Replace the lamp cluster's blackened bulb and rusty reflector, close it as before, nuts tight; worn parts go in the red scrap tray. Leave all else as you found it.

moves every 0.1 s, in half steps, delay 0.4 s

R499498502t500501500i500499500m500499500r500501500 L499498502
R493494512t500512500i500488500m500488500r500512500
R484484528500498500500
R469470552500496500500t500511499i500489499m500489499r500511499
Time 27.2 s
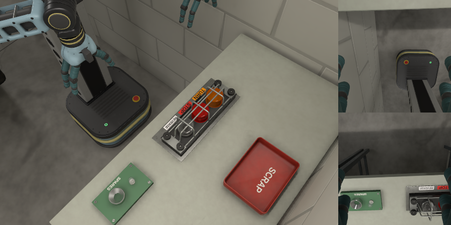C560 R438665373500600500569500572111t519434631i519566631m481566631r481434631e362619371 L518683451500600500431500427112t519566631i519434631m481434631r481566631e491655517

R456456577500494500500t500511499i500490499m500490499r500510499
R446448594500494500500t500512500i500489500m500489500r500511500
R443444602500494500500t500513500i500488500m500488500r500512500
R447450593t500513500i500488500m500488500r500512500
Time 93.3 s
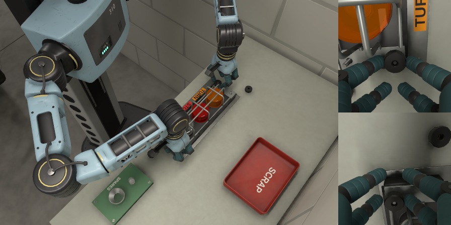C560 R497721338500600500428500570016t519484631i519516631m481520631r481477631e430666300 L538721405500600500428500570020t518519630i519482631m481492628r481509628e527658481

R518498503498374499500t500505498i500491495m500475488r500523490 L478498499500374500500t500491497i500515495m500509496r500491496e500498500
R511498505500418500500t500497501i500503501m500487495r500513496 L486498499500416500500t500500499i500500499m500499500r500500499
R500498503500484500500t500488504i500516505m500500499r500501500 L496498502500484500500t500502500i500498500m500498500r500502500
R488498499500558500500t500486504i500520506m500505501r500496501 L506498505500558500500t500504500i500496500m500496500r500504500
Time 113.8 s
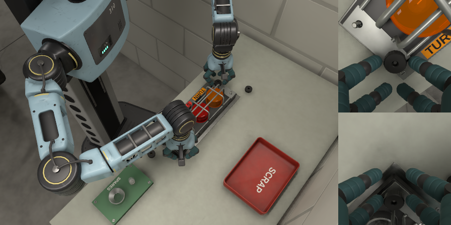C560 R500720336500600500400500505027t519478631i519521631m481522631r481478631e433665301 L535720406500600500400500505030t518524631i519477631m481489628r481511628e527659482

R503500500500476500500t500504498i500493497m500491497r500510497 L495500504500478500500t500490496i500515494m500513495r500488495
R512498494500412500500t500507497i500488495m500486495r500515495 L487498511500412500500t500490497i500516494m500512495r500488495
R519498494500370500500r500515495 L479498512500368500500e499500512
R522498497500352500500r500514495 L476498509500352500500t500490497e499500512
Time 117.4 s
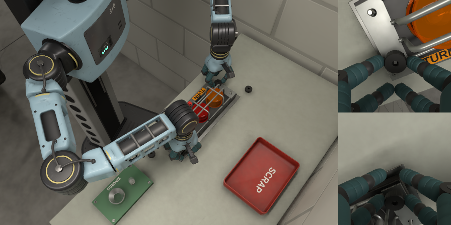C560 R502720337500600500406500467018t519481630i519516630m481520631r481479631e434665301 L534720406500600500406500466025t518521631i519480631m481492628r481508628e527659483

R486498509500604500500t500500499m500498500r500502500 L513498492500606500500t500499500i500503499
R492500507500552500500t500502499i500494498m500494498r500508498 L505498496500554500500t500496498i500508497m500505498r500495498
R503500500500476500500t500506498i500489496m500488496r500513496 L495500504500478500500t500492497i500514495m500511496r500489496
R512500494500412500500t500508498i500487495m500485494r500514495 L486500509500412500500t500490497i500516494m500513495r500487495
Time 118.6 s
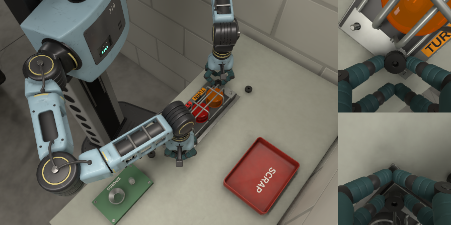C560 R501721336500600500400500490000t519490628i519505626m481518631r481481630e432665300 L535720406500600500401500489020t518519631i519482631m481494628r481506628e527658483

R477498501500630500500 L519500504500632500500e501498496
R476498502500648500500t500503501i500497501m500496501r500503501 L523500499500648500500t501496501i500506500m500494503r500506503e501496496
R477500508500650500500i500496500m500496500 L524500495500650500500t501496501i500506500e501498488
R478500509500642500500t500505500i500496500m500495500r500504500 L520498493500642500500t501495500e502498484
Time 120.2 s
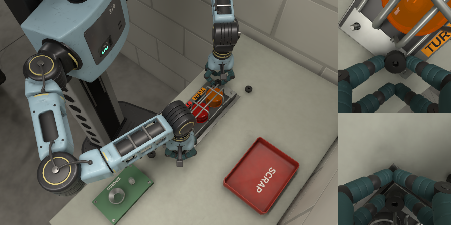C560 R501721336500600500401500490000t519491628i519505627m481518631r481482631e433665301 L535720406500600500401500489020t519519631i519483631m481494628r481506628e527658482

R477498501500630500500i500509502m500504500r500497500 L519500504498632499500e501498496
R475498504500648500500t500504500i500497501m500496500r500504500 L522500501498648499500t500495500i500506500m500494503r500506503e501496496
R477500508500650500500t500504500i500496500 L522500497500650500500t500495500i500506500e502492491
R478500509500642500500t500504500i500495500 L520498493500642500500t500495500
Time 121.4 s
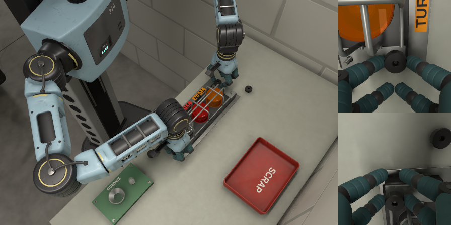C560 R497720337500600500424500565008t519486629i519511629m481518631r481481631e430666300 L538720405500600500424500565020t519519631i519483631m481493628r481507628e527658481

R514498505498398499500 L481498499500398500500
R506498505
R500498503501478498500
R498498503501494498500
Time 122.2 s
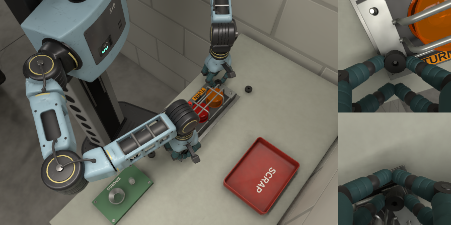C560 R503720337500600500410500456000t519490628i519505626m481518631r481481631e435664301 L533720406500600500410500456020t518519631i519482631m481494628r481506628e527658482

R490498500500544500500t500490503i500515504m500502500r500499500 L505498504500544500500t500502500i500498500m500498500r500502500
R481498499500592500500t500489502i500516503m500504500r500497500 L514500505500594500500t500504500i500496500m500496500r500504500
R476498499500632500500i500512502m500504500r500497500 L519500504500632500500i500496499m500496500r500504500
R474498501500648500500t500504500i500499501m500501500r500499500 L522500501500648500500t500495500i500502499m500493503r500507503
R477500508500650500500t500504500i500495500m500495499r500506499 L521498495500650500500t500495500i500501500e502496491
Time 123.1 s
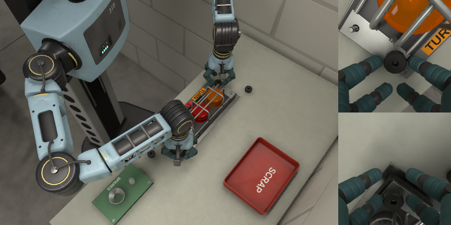C560 R499720336501600500401501515025t519479631i519520631m481522631r481478631e432665300 L536720406500600500401500516027t518522631i519478631m481489629r481511629e527659482

R510498493499412502500 L487498511500412500500m500512495
R519498491500368500500i500499500 L480498510500368500500t500490497i500514496m500508497r500492497e499498512
R522498494500352500500 L476498509500352500500
R521498498501350498500 L475498504500348500500
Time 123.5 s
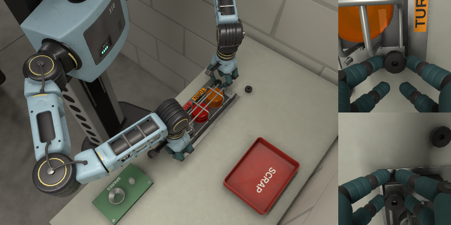C560 R497720338501600500430500572001t519489628i519507627m481518630r481481630e430665300 L538720405500600500430500572022t519519631i519481631m481488630r481513630e527658481

R520498503498358499500e518494506 L476498499500358500500t500493498i500510497m500505498r500495498
R514498505498394499500t500497501i500504501m500491497r500509497e518490506 L483498500500396500500t500498499i500504498m500502499r500498499
R506498505498446499500t500492502i500512503m500499499r500502499e512492504 L490500500500448500500t500501500i500499500m500499500r500501500
R494498501501524498500t500489503i500517505m500504501r500497501 L502500504500522500500t500503500i500497500m500497500r500503500
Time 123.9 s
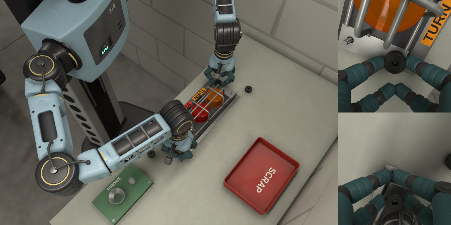C560 R499720336500600500402500521000t519490628i519505626m481518630r481482630e432665300 L536720406500600500402500521020t519518631i519482631m481494628r481506628e527658482

R484498498501588498500t500491502m500504501r500496501 L512498504500588500500t500504500i500496500m500496500r500504500
R477500498500632500500m500504501 L519498504500630500500
R474500501500648500500t500504500i500497500m500496500r500505500 L522498501500648500500t500496500i500504500m500493503r500506503e501498496
R475500507500650500500t500504500 L521500495500650500500t500496500i500504500e502494491
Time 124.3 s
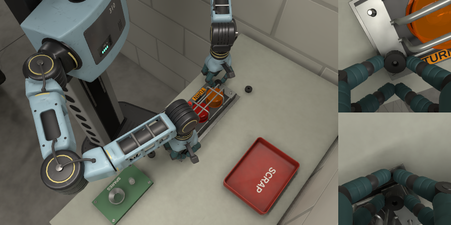C560 R502720337500600500409500458005t519487629i519508627m481518630r481481631e435664301 L533720406500600500409500458022t519519631i519481631m481493628r481507628e527658482

R477498511500642500500t500504500i500495500m500495500 L520500493500642500500t500496500i500504500e502496484
R483498510500604500500t500501500i500498499m500498499r500503499 L513500492500606500500t500499499m500500501r500500501e502498484
R491498506500554500500t500503499i500494498m500493498r500508497 L505498496500554500500t500496499i500507498m500507498r500493498
R503500500500476500500t500506498i500490496m500487496r500514495 L495498504498478499500t500492497i500512496m500512495r500488495
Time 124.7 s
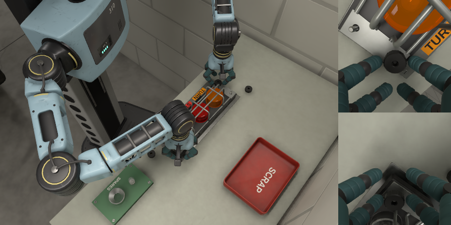C560 R500720336500600500401500516025t519479631i519520631m481521631r481479631e432665300 L536720406500600500401500515027t519522631i519478631m481489629r481511629e527659482

R512498494500412500500t500507497i500488495m500485494r500516494 L486498509498412499500t500490497i500514495m500513494r500487494
R518498493500368500500 L479498512498368499500t500490497i500514495m500510496r500490496e499500512
R521498495500352500500i500496498 L476498509500350500500i500514495m500507497r500493497
R522498501500350500500 L475498504500348500500
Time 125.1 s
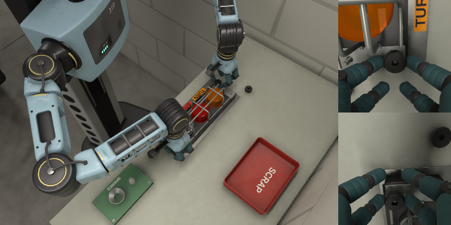C560 R497720338501600500430501572015t519483631i519515630m481519631r481481631e430665300 L539720405500600500431500572022t519520631i519481631m481487631r481513631e527658481

R519498504500358500500e522494507 L476498499500358500500t500493498i500511496m500505498r500495498
R514498505498396499500t500497501i500504502m500490497r500510496e518494506 L481498499500396500500t500498499i500504499m500502499r500498499
R505498504498446499500t500492503i500512504m500498499r500502499e510492503 L490498500500448500500t500501500i500499500m500499500r500501500
R494498501500522500500t500489503i500517505m500504500r500497500 L503498502500524500500t500503500i500497500m500497500r500503500
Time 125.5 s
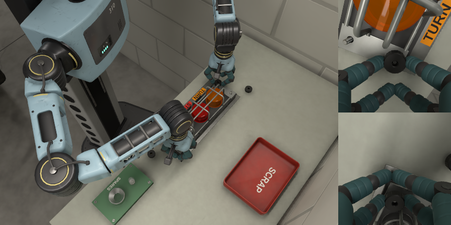C560 R499720336500600500402500521000t519490628i519505626m481518631r481482631e432665300 L536720406500600500402500521020t518518630i519482631m481494628r481506628e527658483

R484498498500588500500t500491502m500504500r500496500 L512498504500588500500t500504500i500496500m500496500r500504500e501496496
R476498499500632500500m500504501 L519500504500630500500e501494496
R473498503500648500500t500504500i500497500m500496500r500505500 L522500501500648500500t500496501i500505500m500494503r500506503e501494496
R475500507500650500500t500505500i500495500r500505500 L521500495500650500500t500496501i500505500e501500488
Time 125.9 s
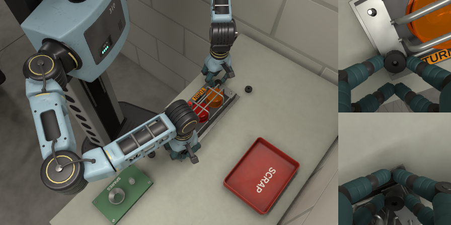C560 R502720337500600500409500458005t519487629i519508628m481518631r481481631e434665301 L533720406500600500409500458022t518519631i519481631m481493628r481507628e527659483

R478500509500642500500m500495500r500505500 L519498491500642500500t500495500i500505500r500504502e502502484
R486500509500604500500t500501500i500499500m500498500r500503499 L513498492500604500500t500498499i500502499m500500501r500499500e502500484
R492500507500552500500t500503499i500495498m500493498r500508497 L507500498500554500500t500495498i500508498m500507498r500493498
R503498500500476500500t500506497i500490496m500487495r500513495 L496498505500478500500t500491497i500513495m500512495r500488495
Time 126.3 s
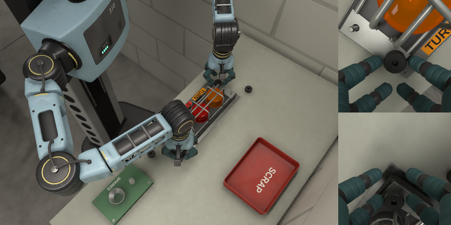C560 R499720336500600500401500516025t519479631i519520631m481521631r481478631e432664300 L536720406500600500401500515027t518522631i519479631m481489629r481511629e527658482

R510498493500412500500t500507497i500488495m500485494r500515494 L487498511500412500500t500490496i500515494m500513494r500487494
R518498493500370500500 L479498512500368500500t500489497i500515495e499500512
R521498495500352500500i500496498 L476498509500352500500i500515495r500493497e499500512
R522498501500350500500 L475498504500350500500e500500500
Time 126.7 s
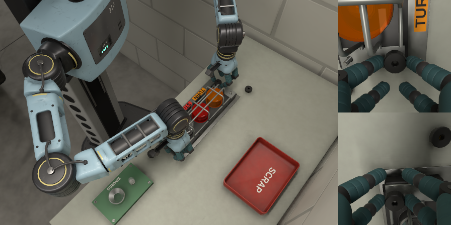C560 R497720338500600500430500572016t519484631i519516631m481519632r481481631e430665300 L538720405500600500430500572022t519519631i519481631m481487631r481512630e527658481

R520498503500358500500r500514495 L476498499500358500500t500493498i500512496m500505498r500495498e500502500
R514498505498396499500t500497501i500504502m500490497r500510497 L481498499500394500500t500498499i500504499m500502499r500498499
R506498505498446499500t500492502i500511504m500498499r500502499 L490500500500446500500t500501500i500499500m500499500r500501500
R493498502500522497500t500489503i500516504m500504500r500497500 L503500502500522500500t500503500i500497500m500497500r500503500
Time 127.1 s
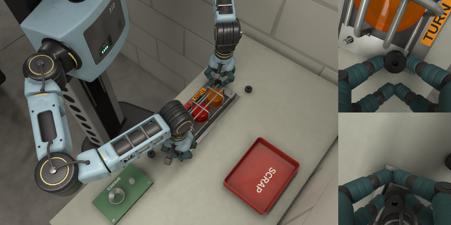C560 R499720336500600500402500521000t519490628i519505626m481518631r481482631e432665300 L536720406500600500402500521020t518518631i519482631m481494628r481506628e527658482

R484498498501586498500t500491502i500514503m500504500r500496500 L512500504500588500500t500504500i500495500m500495500r500505500
R476498499500632500500m500504500 L519498504500632500500m500496500e501496496
R474498501500648500500t500504500i500497501m500496500r500504500 L522498501500648500500t500495500i500506500m500494503r500506503e501494496
R475500507500650500500t500504500i500496500 L521498495498650499500t500495500i500506500e502494491
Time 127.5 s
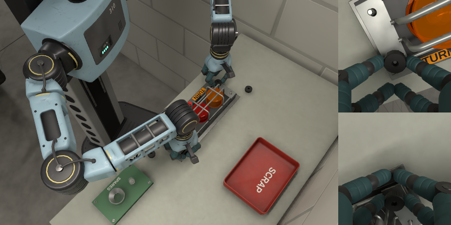C560 R502720337500600500409500458005t519487629i519508628m481518631r481481631e435665301 L533720406500600500409500458022t518519631i519481631m481493628r481507628e527658482

R478500509500642500500t500504500r500505500 L519500491498642499500t500495500i500506500e502498484
R486500509502602501500t500499500m500499499r500502499 L513500492500602500500t500497499i500503499m500501500r500499500
Rt500503499i500495498m500494498r500506498 L507500498500556500500t500494497i500509496m500508497r500493497
Rt500506498i500490496m500489496r500511496 Lt500490496i500515494m500513495r500488495
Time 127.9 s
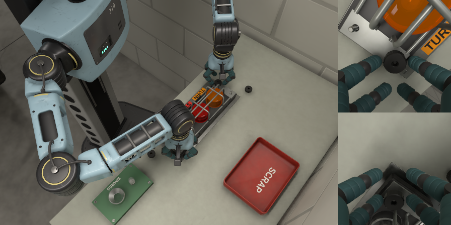C560 R500720336500600500401500515025t519479631i519520631m481521631r481478631e432665300 L536720406500600500401500515027t518522631i519478631m481488629r481512629e527658482

R498498503500506500500t500508497i500487495m500485495r500515495 Li500515494m500512495r500488495
Rr500514495 L499498502t500490497i500515495
Ri500495498
hold
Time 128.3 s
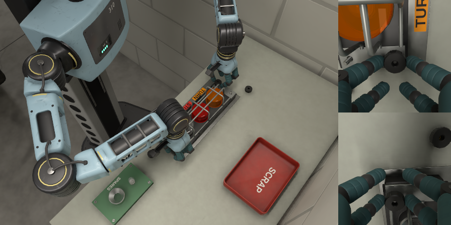C560 R497720338500600500430500571017t519483631i519516630m481519631r481481631e430665300 L538720405500600500430500572022t518519631i519481631m481487630r481513630e527658481

R501498498500474500500i500499500 L495498504500476500500
R508498496500430500500 L490498507500432500500
R515498493500388500500 L483498510500388500500
R519498494500362500500 L477498511500360500500e499502512
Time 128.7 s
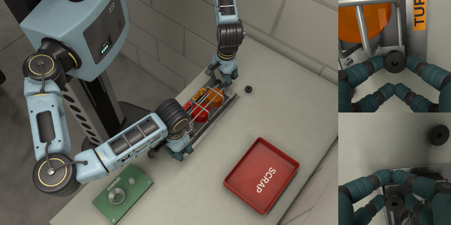C560 R497720338500600500432500573000t519490628i519505626m481518631r481482631e430665300 L539720405500600500432500573020t519518631i519482631m481494628r481506628e527658481

R521498498498352499500e521494505 L475498507500352500500e501500506
R522498501498350499500 L474498501500350500500
R516496505498374499500t500499500i500501500m500488495r500512495 L478498499500376500500t500495499i500508498m500503499r500497499
R511498505500416500500t500495502i500508503m500494498r500506498 L486498499500418500500t500501500i500501500m500501500r500501500
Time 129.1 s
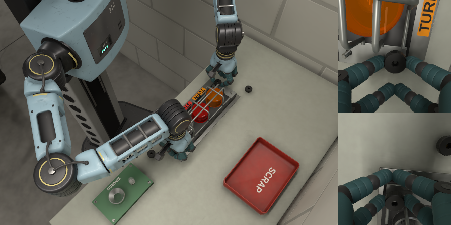C560 R498720337500600500413500550000t519490628i519505626m481518631r481482631e431665300 L537720406500600500413500550020t518519631i519482631m481494628r481506628e527658482

R500498503501484498500t500490503i500515504m500502500r500499500 L497498500500484500500t500502500i500498500m500498500r500502500
R488498499501558498500t500489503i500516504m500504500r500497500 L508500503500558500500t500504500i500496500m500496500r500504500e501496496
R478498499500614500500m500504500r500497500 L516500505500612500500m500496500e501494496
R474498501500642500500m500503500r500497500 L520500503500642500500r500503500e501494496
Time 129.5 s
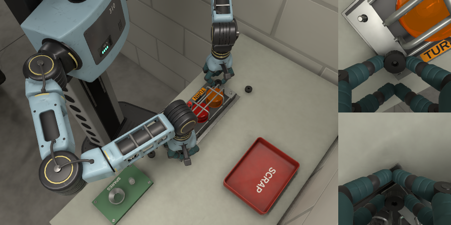C560 R502720336500600500404500471000t519490628i519505626m481518631r481481631e434664301 L534720406500600500404500471020t518519631i519482631m481494628r481506628e527659483

R475500504500650500500t500505500i500496500m500496500r500499500 L521498498500650500500t500495500i500506500m500494503r500505503e502496491
R477500508500650500500t500505500i500496500m500496500 L520498493500650500500t500495500m500495503e501502488
R482500511500626500500t500505500i500496500m500496500 L516498492500626500500t500495500e501502488
R488498509500582500500t500503500i500497500m500496500 L509500494500582500500t500498499i500504498m500501500r500500501e502498491
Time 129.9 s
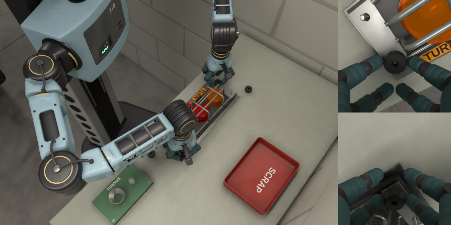C560 R501720336500600500401500484025t519479631i519520631m481521631r481478631e433665301 L534720406500600500401500484028t518522631i519479632m481491628r481510628e527658482

R498498503500514500500t500502499i500497499m500496499r500504499 L502500501500516500500t500495498i500509496m500508497r500493498
R508498496500442500500t500505498i500492497m500491497r500510497e504500501 L491500508500442500500t500491497i500515494m500513495r500488495
R516498492500388500500t500508496i500488495m500486494r500515495e510494503 L485498511500388500500t500491497i500516494m500512495r500488495
R520498493500358500500t500507497m500486495r500513496e516490505 L477498511498358499500t500490496i500516494m500509496r500491496
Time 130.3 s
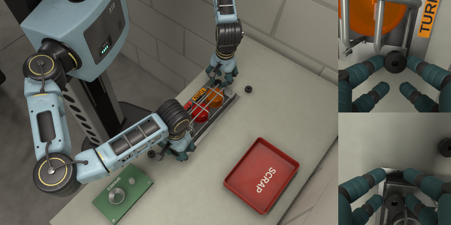C560 R497720337501600500421501562018t519483631i519518631m481519631r481477631e430665300 L538720405500600500421500562022t518520631i519481632m481486631r481514631e527658481

R522498497500350500500 L475498507498350499500
R523498502500350500500t500501500 L473498503500350500500t500490497
R518498506500374500500t500499501i500500501m500488496r500510497 L478498499500374500500t500495499i500508498m500503499r500497499
R511498505498418499500t500494502i500507502m500495498r500505499 L486498499500416500500t500500501i500501500m500499500r500501500
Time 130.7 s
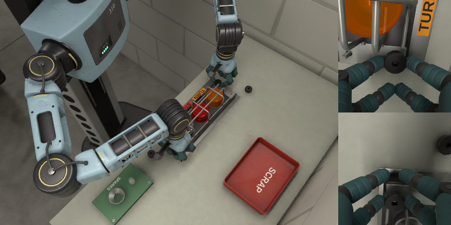C560 R498720337500600500414500551005t519488629i519510628m481518631r481481630e431665300 L538720406500600500414500551020t518519631i519482631m481494628r481507628e527657481

R500498503498484499500t500489503i500514504m500502500r500499501 L496498502500484500500t500502500i500498500m500498500r500502500
R488498499498558499500t500488503i500515504m500504501r500497501 L506498505500558500500t500504500i500496500m500496500r500504500
R478500499500614500500m500504501r500497501 L516500505500614500500m500496500
R474500501500642500500t500496500m500504500r500497500 L522500501500642500500r500503500e501496496
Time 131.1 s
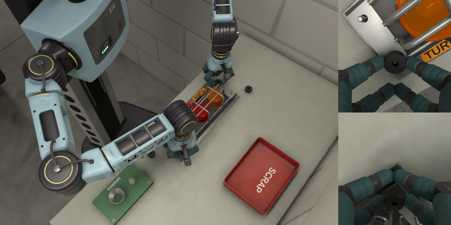C560 R502720336500600500404500471000t519491628i519506627m481518631r481481630e434665301 L534720406500600500404500471020t518519631i519482631m481494628r481507628e527658482

R475500504500650500500t500506500i500496500m500495500r500501500 L522500497500650500500t500495500i500506500m500494503r500505503e502492491
R477498508500650500500t500506500i500495500r500501500 L520498493500650500500t500495500
R481498509500626500500t500505500i500495500r500501500e494496498 L516498492500626500500t500495500
R488498509500582500500t500501499i500498499m500497499r500503499e498494499 L509498494500582500500t500498499i500504498m500501500r500499500
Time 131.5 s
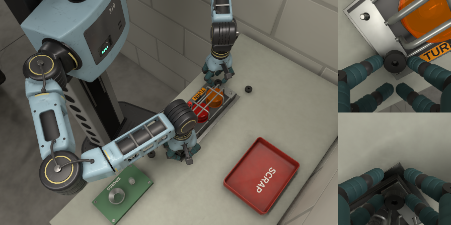C560 R501720336500600500401500484024t519479631i519520631m481521631r481479631e433665301 L534720406500600500401500484027t518522631i519479632m481491628r481510628e527659483

R498500503500514500500t500503498i500494498m500492497r500508498e504494501 L502498501500514500500t500495498i500510496m500508497r500492497
R508500496500442500500t500507497i500489496m500487495r500513496 L491500508500442500500t500491497i500515494m500513495r500487495
R516498492500388500500t500507497i500489495m500485494r500514495 L483498513500388500500t500491497i500515494r500488495
R521498495500358500500 L477498511498358499500t500490497i500516494m500508497r500491497e499500512
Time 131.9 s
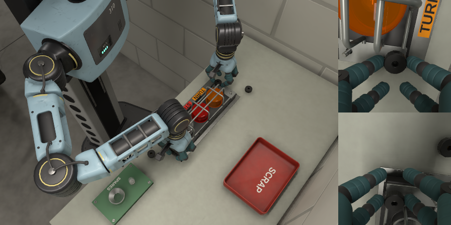C560 R497720337500600500421500562016t519484631i519517631m481519632r481479631e430666300 L538720405500600500421500562022t518520631i519481632m481486631r481515631e527658481

R523498499500350500500i500496498 L475498507498350499500
R522498504500350500500i500499500 L473498503500350500500r500494497
R518498506500376500500 L478498499500374500500t500495498i500508497m500503498r500497498
R510496507500422500500 L486498499500418500500t500501500i500501500m500500499r500500499
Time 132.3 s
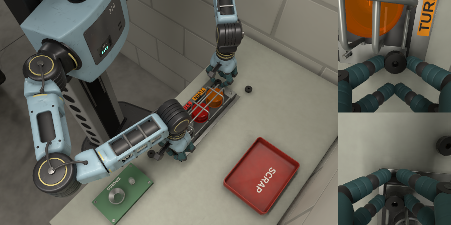C560 R498720337500600500414500551002t519490628i519508628m481518631r481481630e431665300 L537720406500600500414500551020t518519631i519482631m481494628r481506628e527658481

R502492504 L496498502500484500500t500502500i500498500m500498500r500502500
R498488503 L506498505500558500500t500504500i500496500m500496500r500504500e500496500
R498486503 L515498506500612500500t500504500m500496500r500504500e500494500
L520498503500642500500t500502500m500495501r500505501e501492496
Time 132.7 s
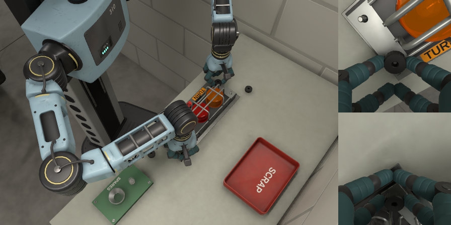C560 R502720336500600500404500471000t519491628i519506627m481518631r481481630e434665301 L534720406500600500404500471020t518519631i519482631m481493628r481506628e527659482

R498490503501500498500 L523500499500650500500t501496500i500506500m500495503r500506503e501498488
L519500494499650502500i500506500e502500484
L515498493499626502500t500496500i500506500e502500484
L508498496498582499500t500498500i500503499m500501500r500499500
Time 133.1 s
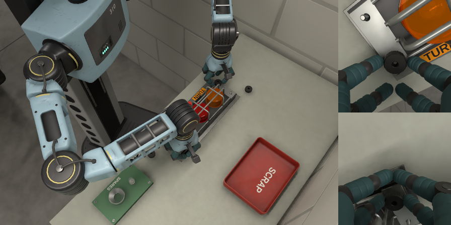C560 R503720336500600500410500456000t519491628i519506627m481517631r481481631e435665301 L535720406500600500401500484028t518523631i519479631m481490628r481509628e527658483

L500498503498516499500t500495498i500509496m500507497r500493497
L491498508498442499500t500492497i500513494m500511495r500488495
L482498511500388500500t500496498i500508497m500505498r500495498
L476498512500358500500t500495498i500509497m500502499r500497499e500498507
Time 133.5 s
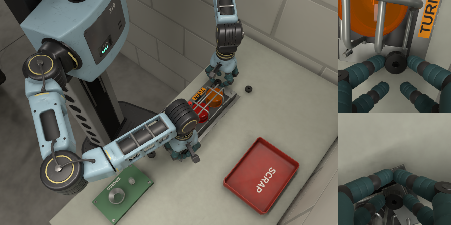C560 R503719336500600500410500456000t519491628i519506627m481517631r481481631e434664301 L538720405500600500421499562023t519521631i519482632m481485631r481515631e527658481

L474498508500350500500t500494498i500510496m500502499r500498499
L473498503500350500500t500493498i500512496m500504499r500496499
L477498501500376500500t500492498i500514495m500505498r500495498
L486498499500422500500m500505498r500495498
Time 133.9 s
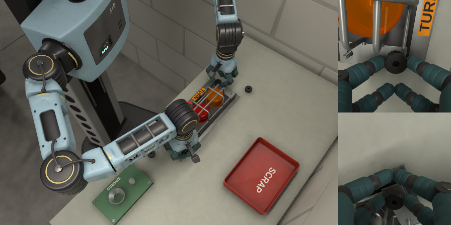C560 R503719336500600500410500456000t519491628i519506627m481517631r481481631e434664301 L538720406500600500414500551021t519520631i519483631m481493628r481507628e527658482

L492498501500464500500
hold
Lt500496499i500510497m500501500r500499500
Lt500498499i500506498m500497501r500503501
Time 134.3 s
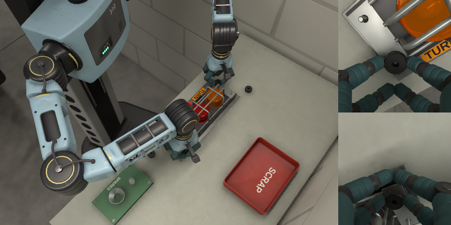C560 R503719336500600500410500456000t519491628i519506627m481517631r481481631e434665301 L534720406500600500404500471020t518519630i519483631m481493628r481506628e527658483

R498494503500498500500 Lt500498500i500505499r500502501
R498498503500496500500t500497501i500503501m500491496r500510497 L496498502500498500500t500499500i500502499m500500499r500500499
R496504505500502500500t500491503i500511503m500499499r500503499 L498498503500502500500t500501500i500499500m500501499
R489504502500544500500t500488503i500516504m500504500r500498500 L505498504500544500500t500503500i500497500m500499500r500502500
R483504500502594501500t500490502m500505500r500497500 L514498505500592500500m500497500r500503500e500496500
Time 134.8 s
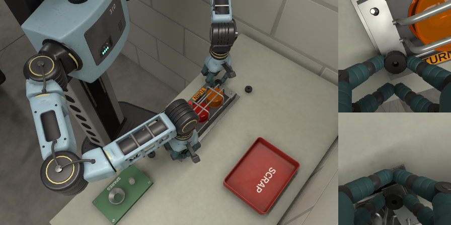C560 R503719336500600500410500456000t519491628i519506627m481517631r481481631e434665301 L533720406500600500410500456021t518520630i519482631m481492628r481507628e527659483

R476502499502632501500 L519500504500632500500e500496500
R474502501500648500500t500504500i500497501m500496500 L523500499500648500500t500496500i500505499m500494503r500506503e501494496
R475500507500650500500t500504500i500496500m500495500 L521500495500652500500e502496491
R478500509500642500500t500504500i500496500e490502497 L519498491500642500500i500505500
